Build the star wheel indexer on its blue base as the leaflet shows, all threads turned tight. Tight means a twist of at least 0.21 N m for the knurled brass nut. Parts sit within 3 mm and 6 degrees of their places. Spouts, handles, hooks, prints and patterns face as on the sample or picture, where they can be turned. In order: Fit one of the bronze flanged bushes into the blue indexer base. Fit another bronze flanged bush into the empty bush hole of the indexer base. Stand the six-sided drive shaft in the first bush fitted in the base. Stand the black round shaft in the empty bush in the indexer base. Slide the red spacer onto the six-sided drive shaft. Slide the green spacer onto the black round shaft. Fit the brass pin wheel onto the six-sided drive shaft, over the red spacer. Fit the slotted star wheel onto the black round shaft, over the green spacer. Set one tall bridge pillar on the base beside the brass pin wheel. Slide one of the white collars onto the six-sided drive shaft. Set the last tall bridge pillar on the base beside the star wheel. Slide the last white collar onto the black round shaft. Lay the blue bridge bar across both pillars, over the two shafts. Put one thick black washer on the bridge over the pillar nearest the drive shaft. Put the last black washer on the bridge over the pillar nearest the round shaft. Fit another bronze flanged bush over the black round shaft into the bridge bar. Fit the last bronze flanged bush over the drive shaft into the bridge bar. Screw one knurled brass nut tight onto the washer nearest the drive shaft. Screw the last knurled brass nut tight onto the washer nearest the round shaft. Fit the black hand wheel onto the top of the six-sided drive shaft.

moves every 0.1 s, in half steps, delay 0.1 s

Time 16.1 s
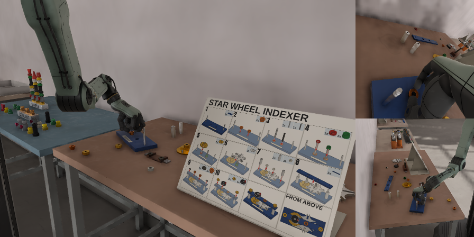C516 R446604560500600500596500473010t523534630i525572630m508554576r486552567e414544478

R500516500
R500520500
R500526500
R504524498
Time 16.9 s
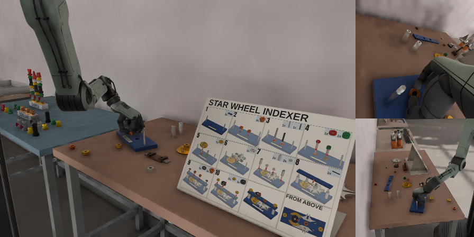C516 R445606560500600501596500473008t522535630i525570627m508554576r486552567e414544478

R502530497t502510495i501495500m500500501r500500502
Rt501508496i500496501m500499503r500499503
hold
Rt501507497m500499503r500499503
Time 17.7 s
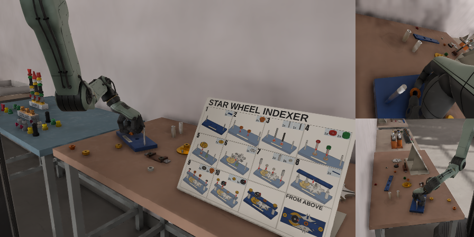C516 R445606560500600502596500473007t521535629i525572627m508553580r486550572e414544478

R503534495
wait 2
R503522495
R502512497
R501504498
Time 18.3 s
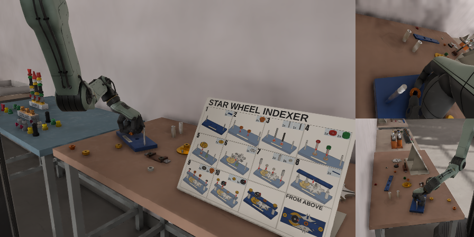C516 R445606561500600501596500473007t521535629i524572628m508553580r486550572e414544478

R500500500
R500500500
Rt501508496i501493498m500500501
hold
Rt501509495m500500499r500500499
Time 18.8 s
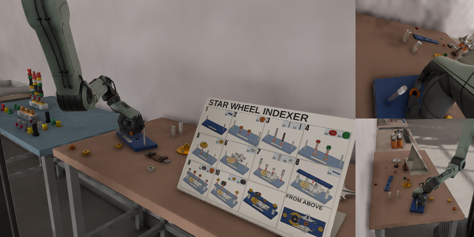C516 R445606561500600500596500473007t522535630i524571629m508553581r486550572e414544479

Rt501507496i501494498
Rt500502499i500498499m500500499
Rt500499500i500501500m500500501r500500501
Rr500500501
Rt500498500i500501500
Ri500501500
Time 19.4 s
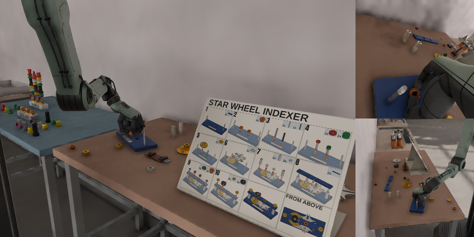C516 R445606561500600500596500473009t522535630i524573629m508553581r486550572e414544479

Rt500497500i499503500
Rt500496499i499508500m500500503r500499502
Rt500498499i498509500m500500506r500499505
Ri499505501m500500506r500499506
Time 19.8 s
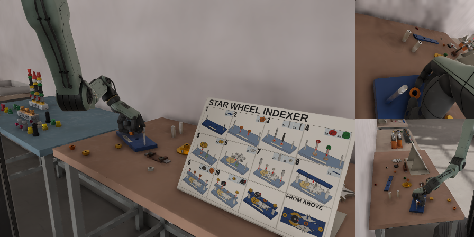C516 R445606561500600500596500473016t522531629i523579629m508552583r486550573e414544479

Rt500501500i500501501m500500505
Rr500499503
Ri500499500m500500502
hold
hold
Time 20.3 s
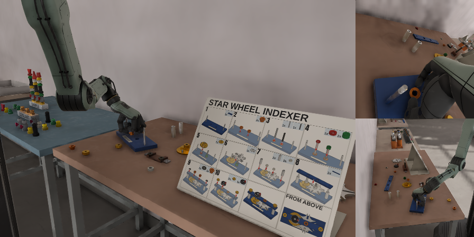C516 R445606561500600500596500473016t522531629i523581630m508552589r486548579e414544479

R500492500
R501486498
R501486496
R501490496
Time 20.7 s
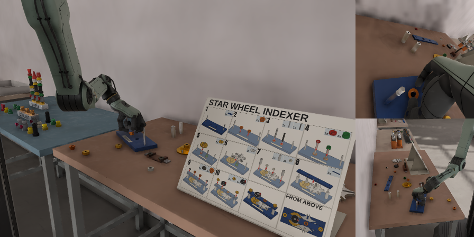C516 R445604560500600500596500473016t522531629i523581630m508552589r486548579e414544478

hold
R500498500
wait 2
Rt500503500i500497500
Rt501507500i501493500
